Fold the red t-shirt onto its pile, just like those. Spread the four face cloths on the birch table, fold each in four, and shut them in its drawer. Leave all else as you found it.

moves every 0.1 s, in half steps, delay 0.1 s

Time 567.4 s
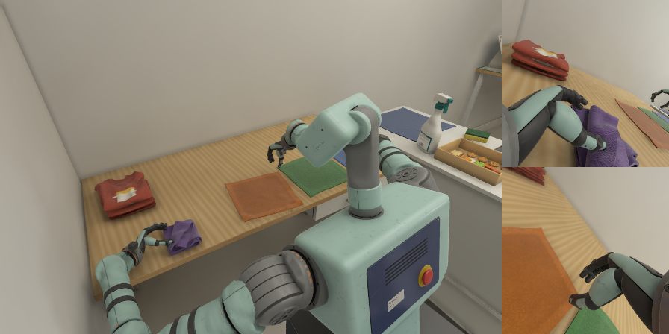C533 R519660498496600504437494577033t513516605i518562606m504562605e609632472 L425675417584526547549500413066t513500604i518421606m503422605e443663317

Le505508509
L500496497
hold
hold
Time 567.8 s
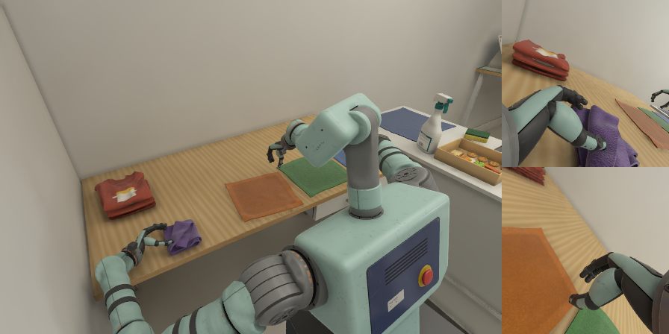C533 R519660498496600504437494577033t513516605i518562606m504562605e609632472 L424675417584526547549500413066t513500604i518421606m503422605e444665317

L502496499
L500496497
hold
hold
hold
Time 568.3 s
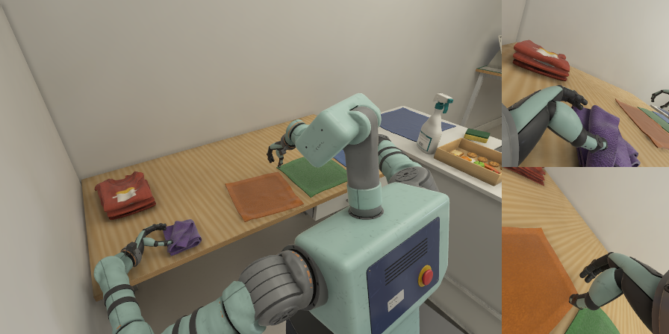C533 R519660498496600504437494577033t513516605i518562606m504562605e609632472 L424675416584526547549500413066t513500604i518421606m503422605e444665317

L503490500498502504500t500498500
L503484500493502508500t500490501i500505501m500503500
L504480499492504512500t500497500i500501500m500502500
L506478501492504512500t500493500i500503500m500503500
